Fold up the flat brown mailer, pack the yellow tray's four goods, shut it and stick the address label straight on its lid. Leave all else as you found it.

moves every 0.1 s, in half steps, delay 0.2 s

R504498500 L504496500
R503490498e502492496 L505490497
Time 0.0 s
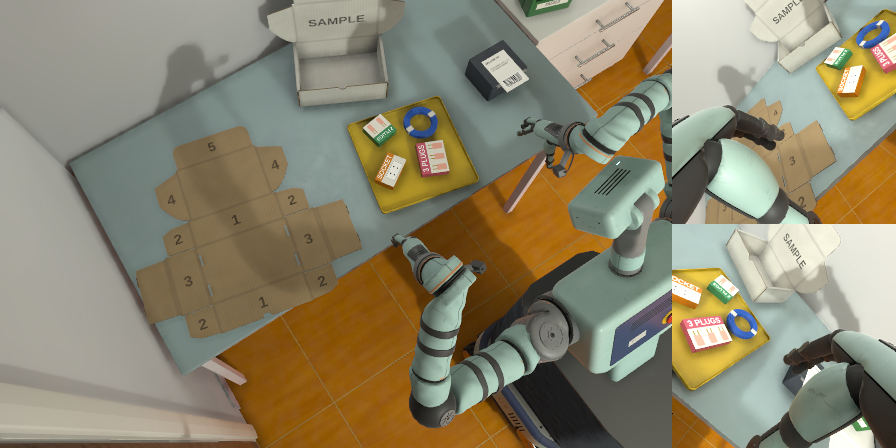C570 R607804402500600500447500585081t513490603i518589604m503590605e679779423 L535798335500600500553500415081t513510603i518411604m503410605e543807265

R504478495501500502500e514468484 L506478494501500502500e502484499
R507462493e523446476 L507462493e503468493
R507452493e523436473 L507450493e503454493
R507444496501500502500e522432471 L507444496501500502500e503446498
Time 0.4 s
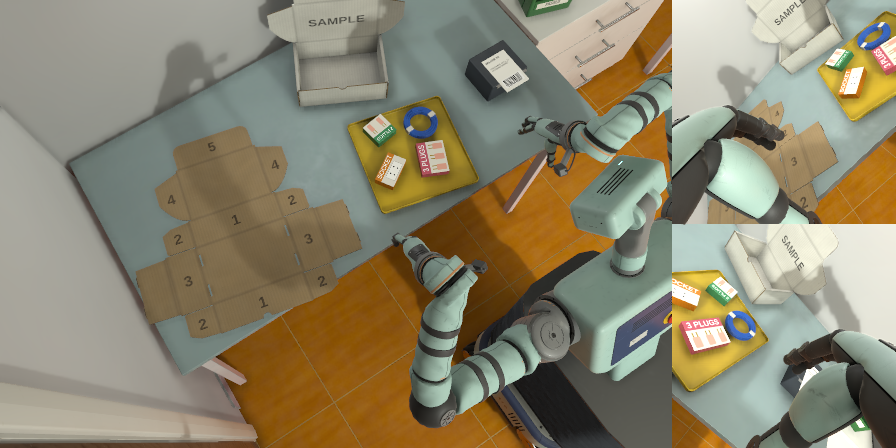C570 R607801402500600500447499585081t513490603i518589604m503590605e681776421 L535795335499600501553501415081t513510603i518411604m503410605e543806265

R504446500e517438475 L504444500e502448499
R501454502e513444480 L504452502e506448494
R501456502e510448482 L501454502e508448490
R503460501e509452485 L503458501e507450488
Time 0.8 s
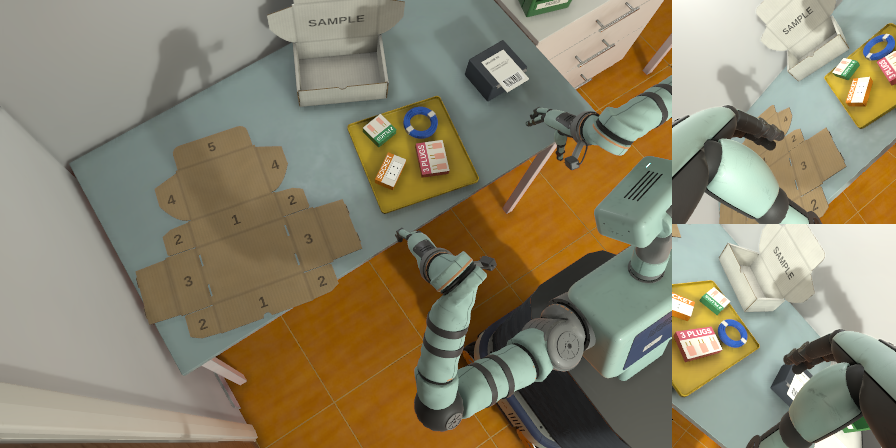C570 R608789401499600501447498585081t513490603i518589604m503590605e686761415 L536783334499600501553502415081t513510603i518411604m503410605e544795264

R503458501e508450483 L504456500e508448490
R503458501e508450483 L504456500e508448490
R503460501e505454485 L502460499e510448489
R501460502500500500500e505454485 L501460502e508450490
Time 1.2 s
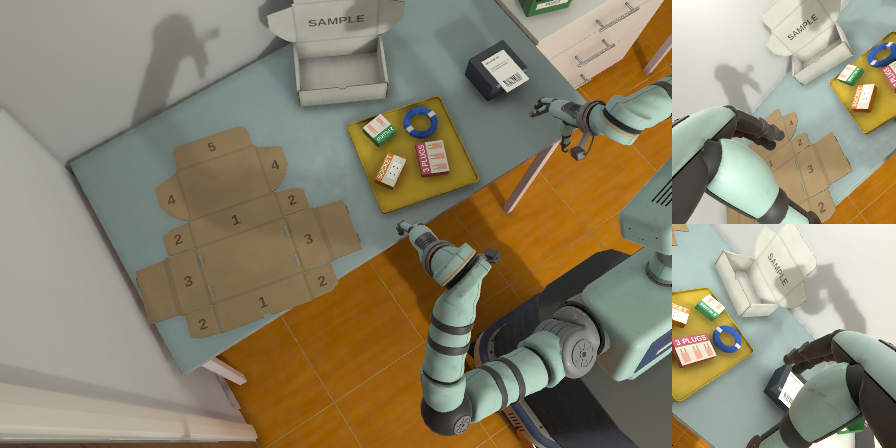C570 R608780401499600501447499585081t513490603i518589604m503590605e689749410 L536774334499600501553502415081t513510603i518411604m503410605e546783261

R501462502e505454485 L502460503e507450493
R501462502e505454485 L502458503500500500500e507448493
R502464503e505454485 L501462502499500498500e509448492
R502470503497500499500e504458488 L501468502e508452490
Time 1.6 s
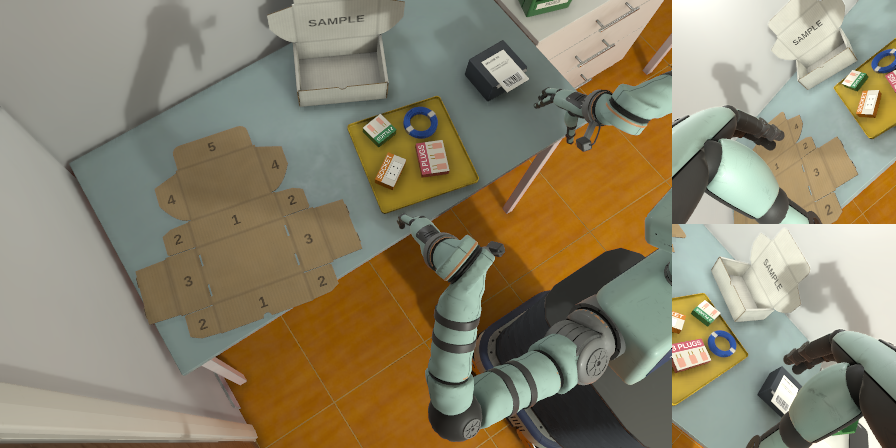C570 R608772401499600501447499585081t513490603i518589604m503590605e691738406 L536766335499600501553501415081t513510603i518411604m503410605e548772259

R502482503e500468493 L502482503e506464491
R499496503e498486497 L502494503500500500500e502484496
R501500502 L501498502
hold
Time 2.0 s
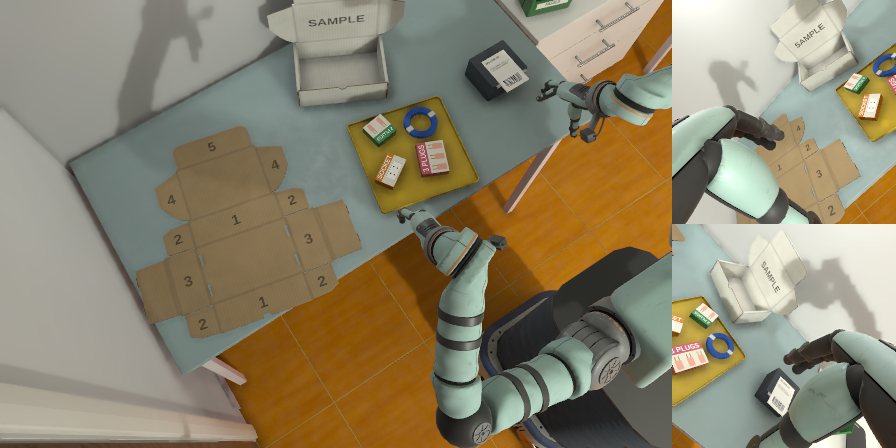C570 R607767402500600500447500585081t513490603i518589604m503590605e692729404 L536761335500600500553501415081t513510603i518411604m503410605e549762257

hold
hold
Lt501500500i500499500
Lt520487502i501492497m500496500
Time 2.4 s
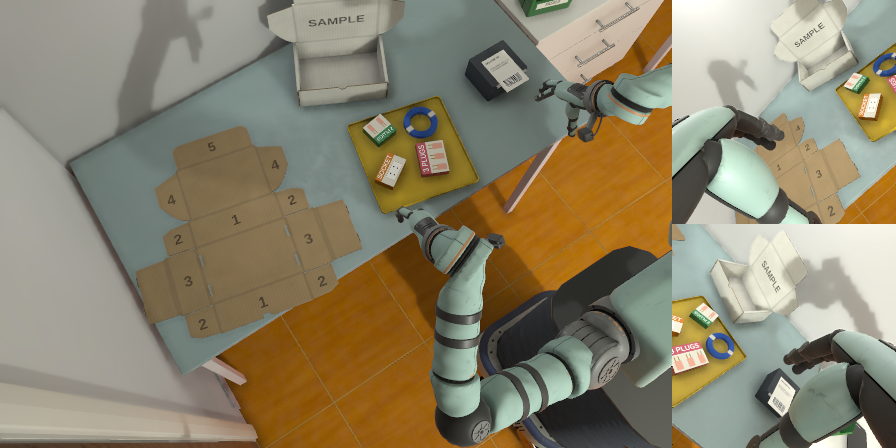C570 R607768403500600500447500585081t513490603i518589604m503590605e692728403 L535762336500600500553500415081t513510603i518411604m503410605e549762257

Lt544462495i502484491m500486497
Lt548438479i504471480m500473490
Lt524425463i504474479m500472487
Lt495437464i503484486m500477484
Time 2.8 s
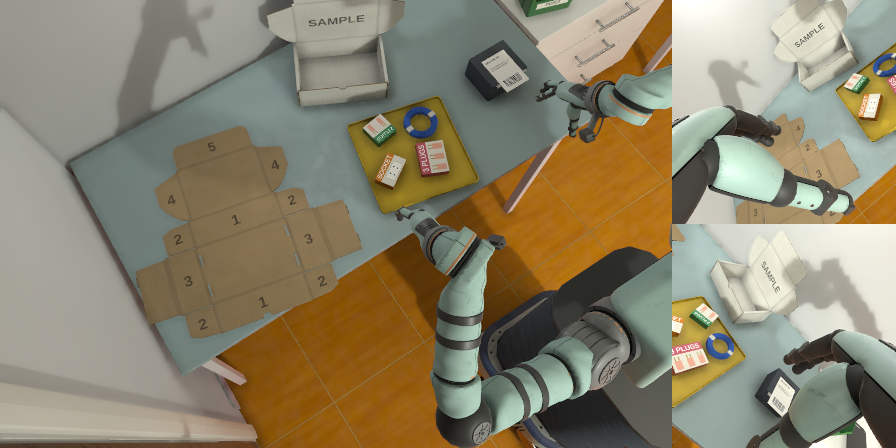C570 R607767402500600500447500585081t513490603i518589604m503590605e692728403 L535761335500600500553500415075t546489603i519401600m503401604e549762257

Lt483462477m500488490
Li501497496m500493493
Lt491494497
L502496499t494497499
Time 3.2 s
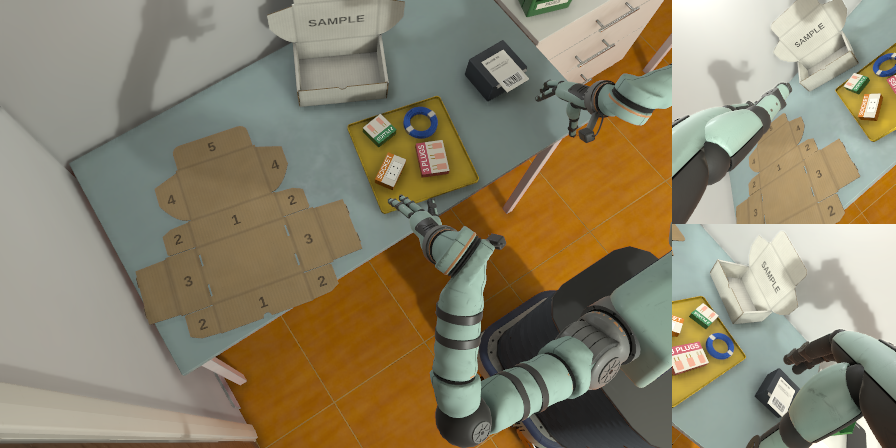C570 R607767402500600500447500585081t513490603i518589604m503590605e692728403 L535761335500600500553500415028t554417565i522381583m503373588e549762257

L496498493503498501500i500498497
L479500483506494501500t498499500i500498497
L459504467510488501500
L441514453516482502500e497556469
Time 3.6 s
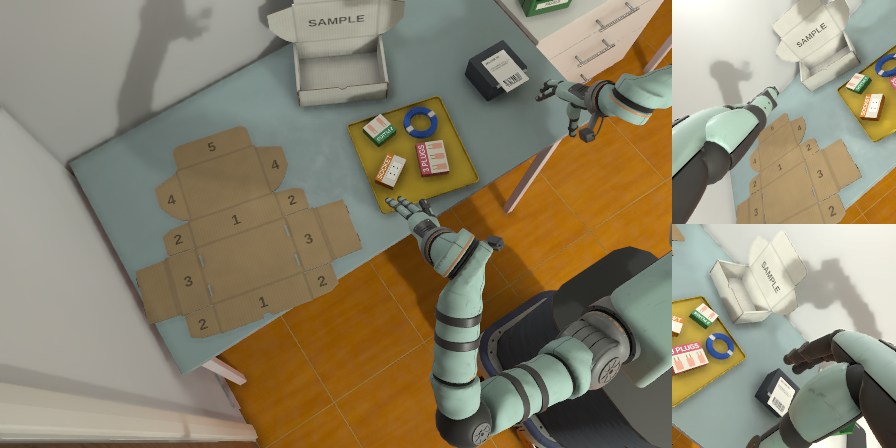C570 R607767402500600500447500585081t513490603i518589604m503590605e692728403 L534762335500600502554502416025t547413563i523381584m503371585e549763256

L424530442520480501500e494580468
L415548438522478498500e497598469
L412570441523476495500e498618478
L414596451523476492500e499634498
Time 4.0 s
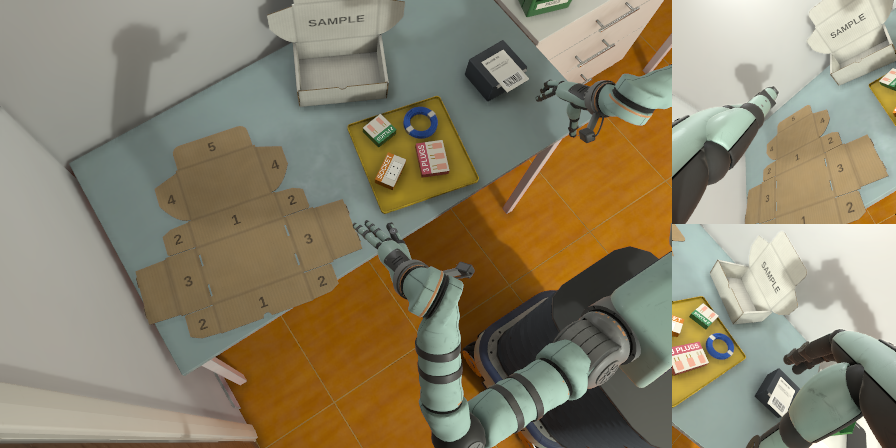C570 R607767402500600500447500585081t513490603i518589604m503590605e692728403 L519767324499599515565512425024t546413563i522381584m503371585e549775250

L424622475522480490500e505648518
L438642507520484487500e510654546
L458654546517490486500e517654575
L481662581512498490500e525646601
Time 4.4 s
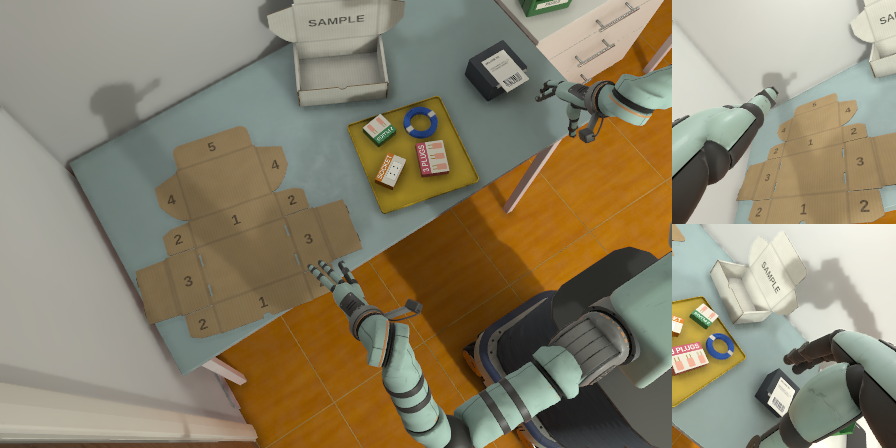C570 R607767402500600500447500585081t513490603i518589604m503590605e692728403 L500791317503595532577519439024t546413563i522381584m503371585e549804249

L501664612501508494500e535632620
L522660633491516501500e546610634
L548642648485522507500e555588641
L571614654485528510500e560566637
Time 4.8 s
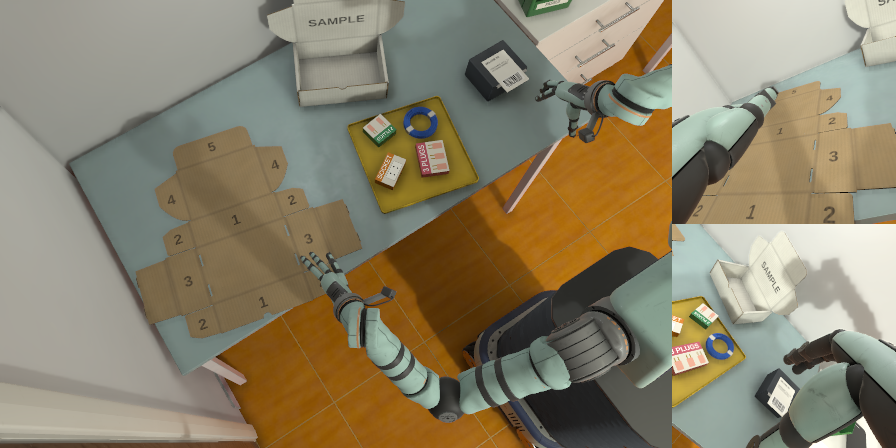C570 R607767402500600500447500585081t513490603i518589604m503590605e692728403 L497828337510592537577516438024t546413563i522381584m503371585e554835269

L586582654486532511500e562544629
L591552641487532513500e561524616
L588530622490530514500e556512597
L576514596493524514500e546506575
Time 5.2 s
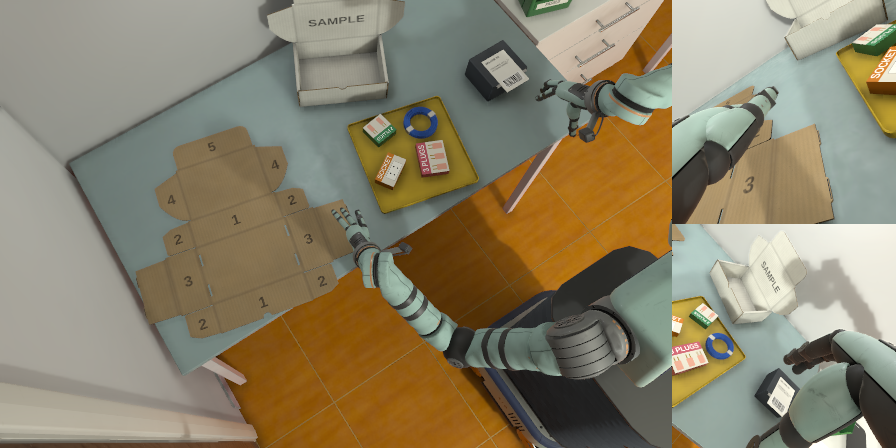C570 R607767402500600500447500585081t513490603i518589604m503590605e692728403 L512851370510597524561513422024t546413563i522381584m503371585e567850299

L557504566495516510500e534502552
L536498537499510506500e520498530
L516496514
hold
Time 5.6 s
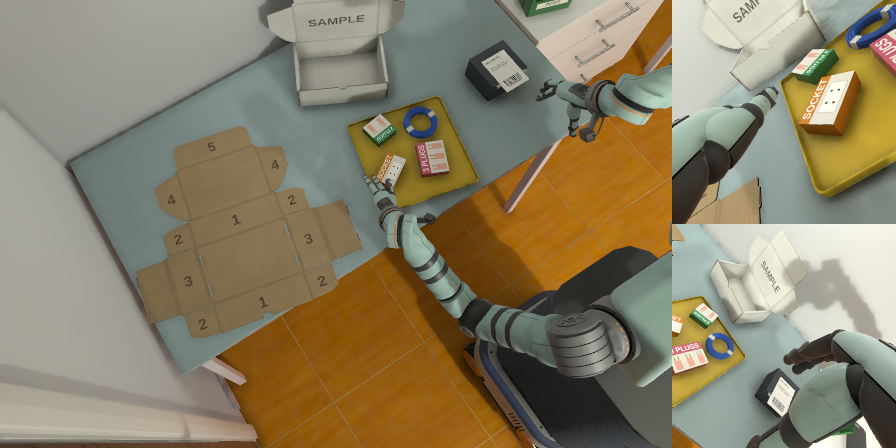C570 R607767402500600500447500585081t513490603i518589604m503590605e692728403 L526855389505598517546513412024t546413563i522381584m503371585e578852316

L501496497500500500500
hold
hold
Rt512507502i500505498m500502500
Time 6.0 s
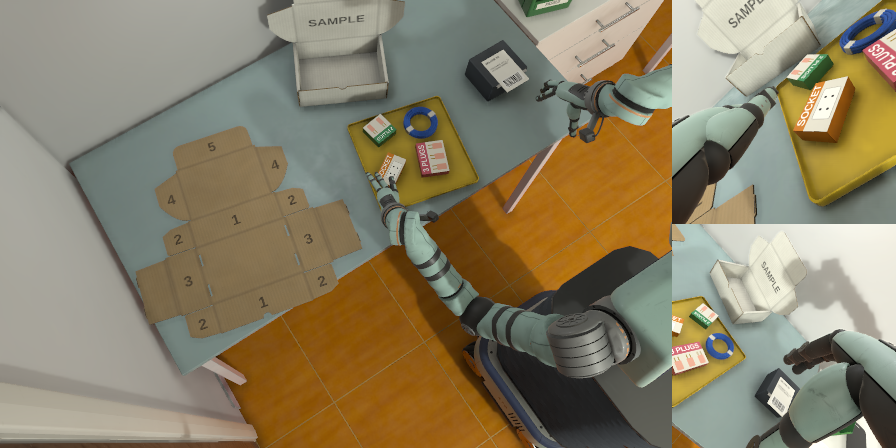C570 R607767402500600500447500585081t513490603i518589604m503590605e692728403 L527855390505598517545513412024t546413563i522381584m503371585e579852317

Rt538530498i502515492m500512498
Rt550556484i503522487m500525491
Rt535573467i504524481m500531485
Rt500570462m500525484
Rt484545474m500513490
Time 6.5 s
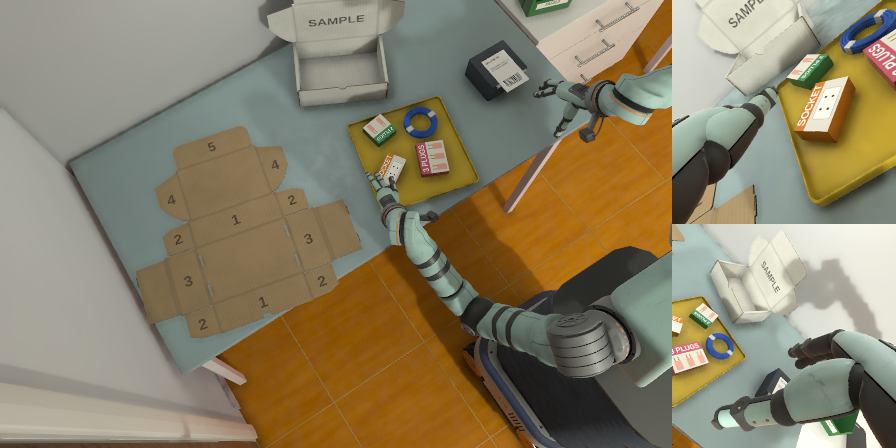C570 R607767402500600500447500585074t550516602i519601598m503603603e692728403 L527855390505598517545513412024t546413563i522381584m503371585e579852317

Rm500506494
Rt490507497
Rt493504499i501503496
R501500497498500501500
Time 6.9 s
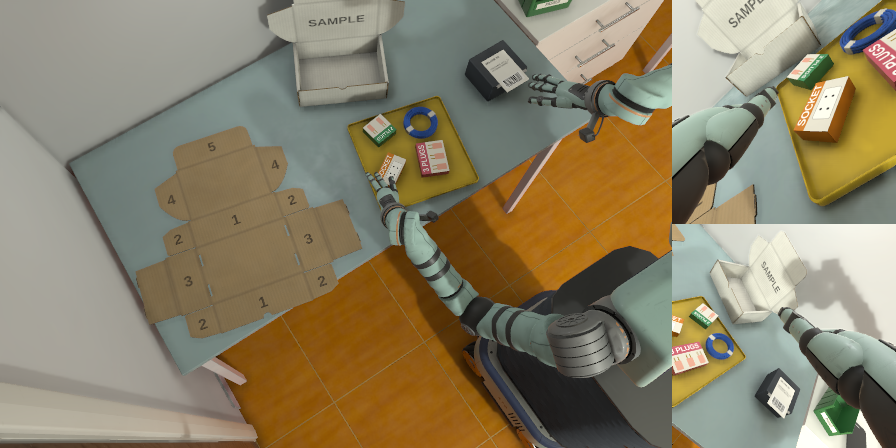C570 R607767402500600500447500585026t553583565i522616587m503627588e692728403 L527855390505598517545513412024t546413563i522381584m503371585e579852317

R496504491492498503500
R487512480484496508500t499501499i500504495e493514512
R478520466473496513500e491520515
R471524455462496515500t501500499e490526521
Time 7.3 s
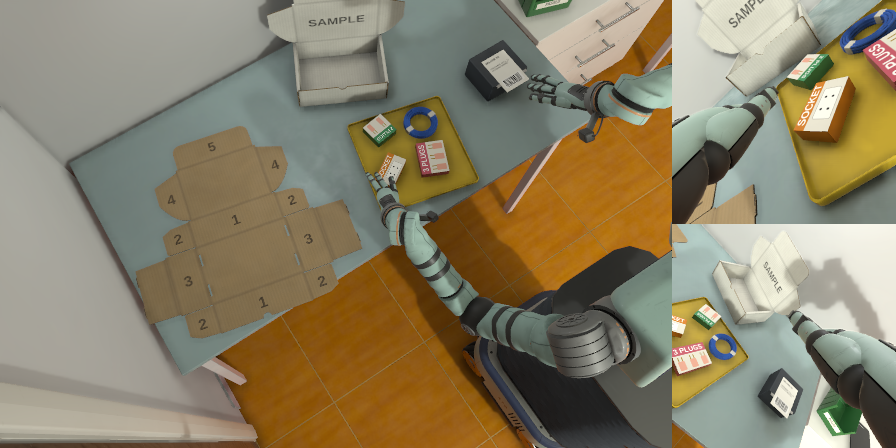C570 R607768401499600497447502585023t547587564i522617586m503628586e692729404 L527855390505598517545513412024t546413563i522381584m503371585e579852317

R465524442451496520500e487534528
R461518428437498524500t500500499e487542532
R460506419424504526500e487550535
R459488415410510527500e489558538
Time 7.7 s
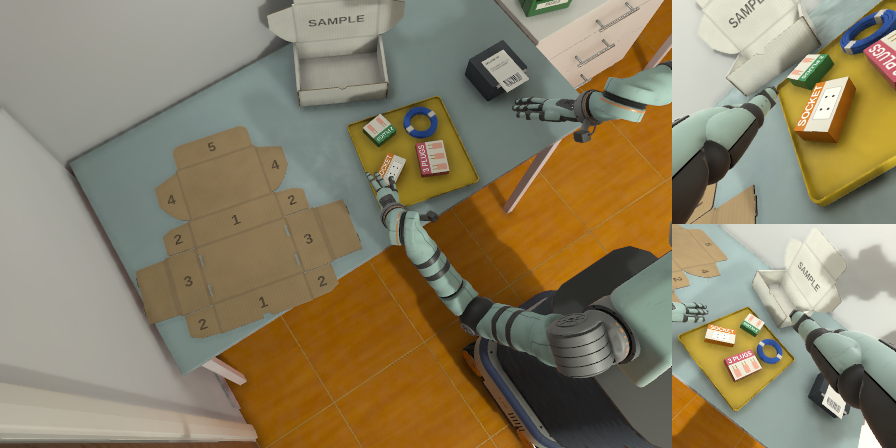C570 R599773391488595470443518580024t547587563i522618584m503628586e690734408 L527855390505598517545513412024t546413563i522381584m503371585e578852317

R460466416394514528500e491566541
R462442430380520525500t500500501e494574542
R462416456367528519500e494586542
R466402491359532515500e493588538
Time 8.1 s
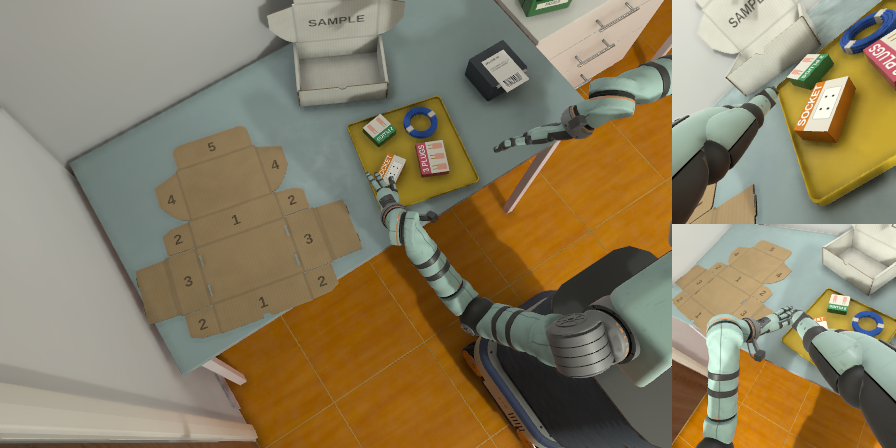C570 R589770371470553421440554559024t547587562i522618584m503628586e687745415 L527855390505598517545513412024t546413563i522381584m503371585e578852317

R469404525359532510500e496586531
R472424545368530506500e489588524
R470452546383530507500i500499500e480578513
R472484542399530506500e474568505
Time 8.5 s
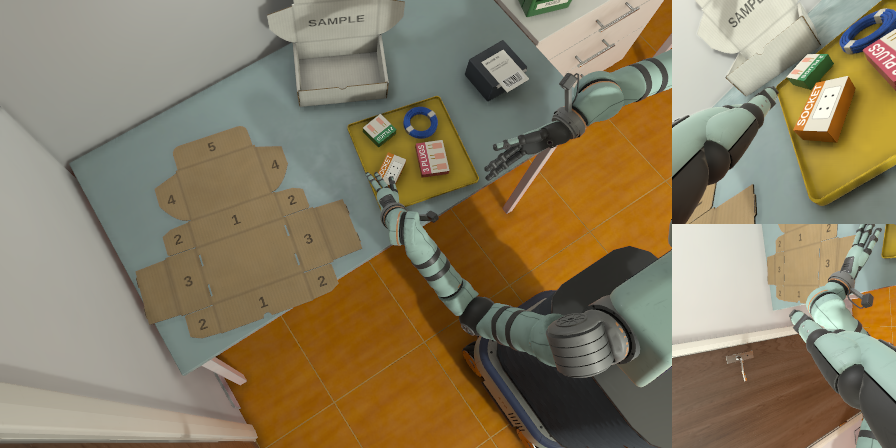C570 R580748368449461423440580500024t547587563i522618584m503628586e686761422 L527855390505598517545513412024t546413563i522381584m503371585e578852317

R475510542407532500500e471564500
R480532546413536494500i501504495e472562497
R486556552417538489500e471562492
R494576554421540484500e475560490
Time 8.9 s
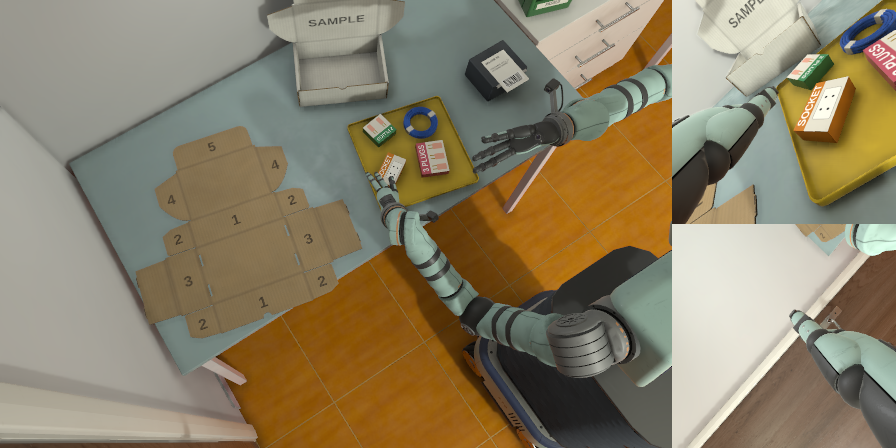C570 R573742380440421486432559456022t547587563i522616587m503628586e681775424 L527855390505598517545513412024t546413563i522381584m503371585e579852317

R506592558420542480500e479562490
R519616581407546474500e489572490
R534648619379550471500e510590493
R554674642355552475500e530604495
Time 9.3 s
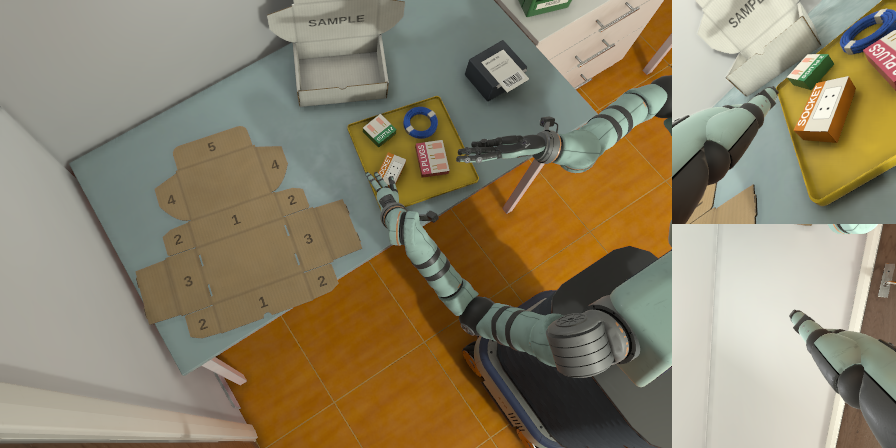C570 R571759394437440550423538448023t547587563i522618585m503628586e676788422 L527855390505598517545513412024t546413563i522381584m503371585e579852317

R573684631348554482500e545606492
R586680599355554486500
R592666565369554489500
R590646537385552488500e549578480
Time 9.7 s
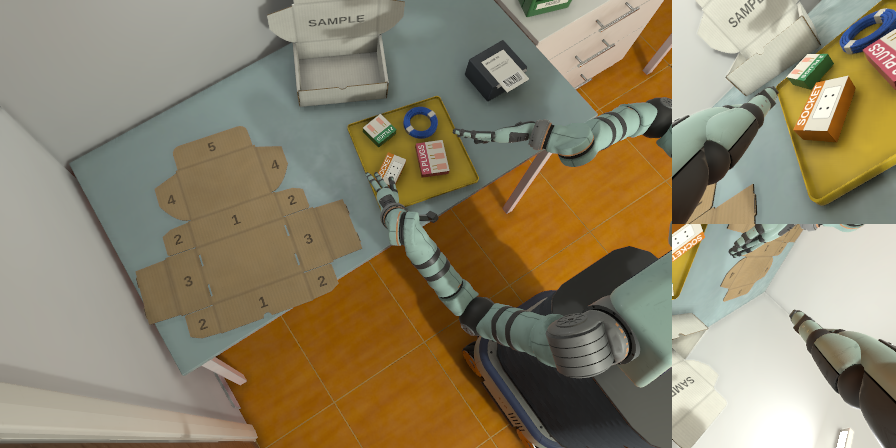C570 R582799423462529588409503459023t547587563i522618585m503628586e682809421 L527855390505598517545513412024t546413563i522381584m503371585e579852317

R587622517400548489500e544568476
R579598504414542489500e540556477
R567578497430534491500e534544478
R557558492444528491500e529534482
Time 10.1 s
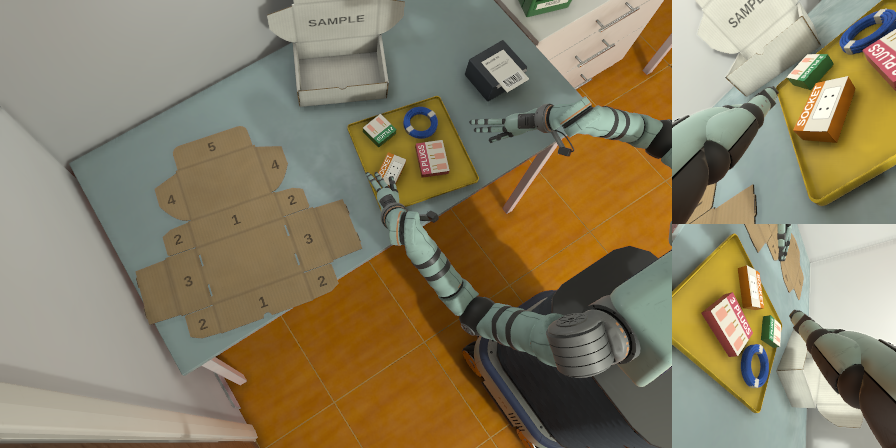C570 R602834431493592538400492501023t547587563i522618585m503628586e694827417 L527855390505598517545513412024t546413563i522381584m503371585e579852317

R544540491459522491500e521524484
R529526493472516494500e512516490
R517512496484508498500
hold
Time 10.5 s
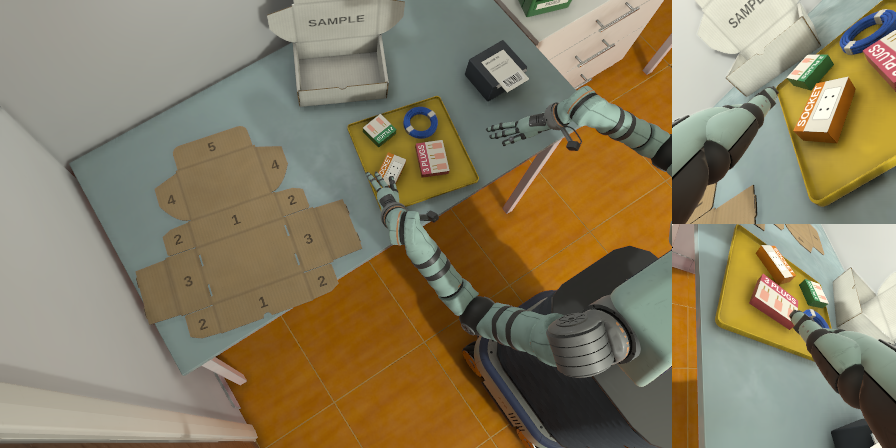C570 R615848429503600495403505524023t547587563i522618585m503628586e701835412 L527855390505598517545513412024t546413563i522381584m503371585e579852317

hold
hold
hold
hold
R502494496
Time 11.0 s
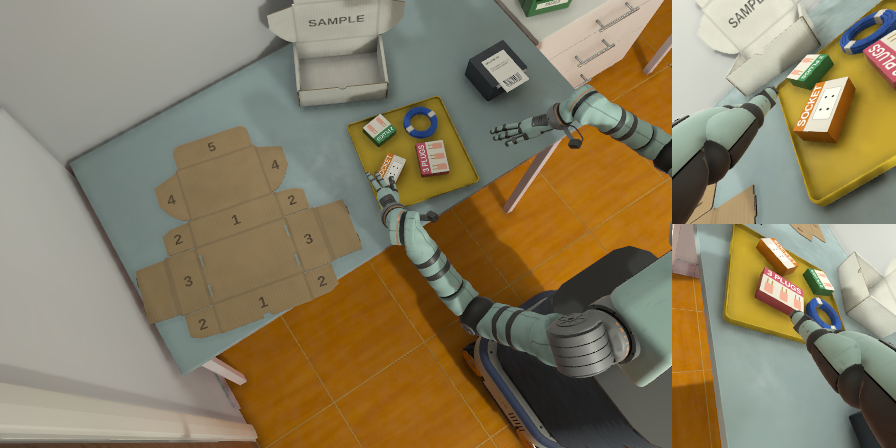C570 R617850428504599488404507527023t547587563i522618585m503628586e702836412 L527855390505598517545513412024t546413563i522381584m503371585e579852317

hold
hold
hold
B501502500
B502508500
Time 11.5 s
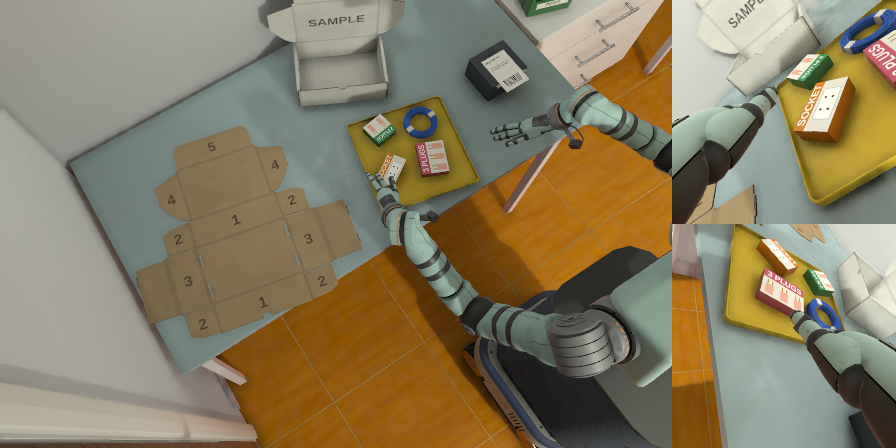C570 R617850428504599488404507527023t547587563i522618585m503628586e702836412 L527855390505598517545513412024t546413563i522381584m503371585e579852317

B504517500
B507525501
B509533501
B511540501
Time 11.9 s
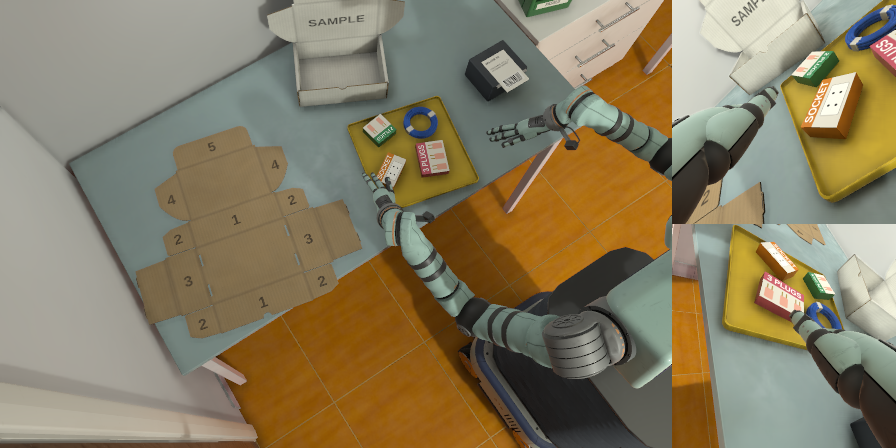C570 R613850427504599488404507527023t547587563i522618585m503628586e699836411 L523854389504598517545513412024t546413563i522381584m503371585e575852316

B513546501
B514552501
B515557501
B517561501
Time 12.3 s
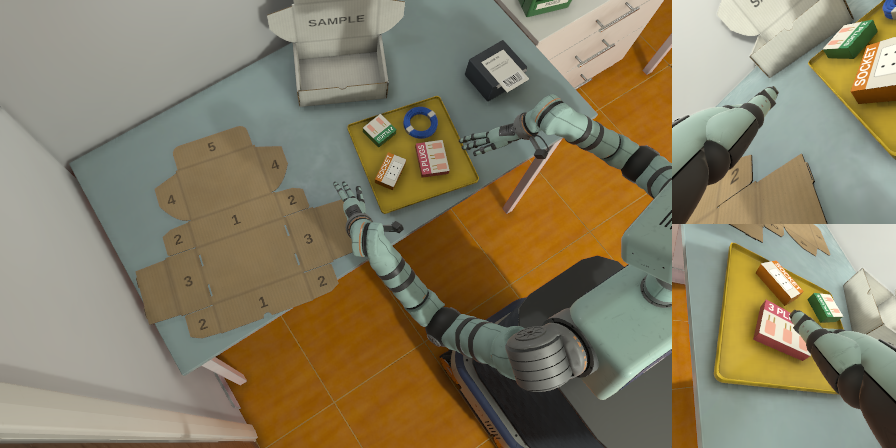C570 R594850421504599488404507527023t547587563i522618585m503628586e681836406 L504855383505598517546513412024t546413563i522381584m503371585e558852310

B518564502
B518566502
B518567501
B518566501
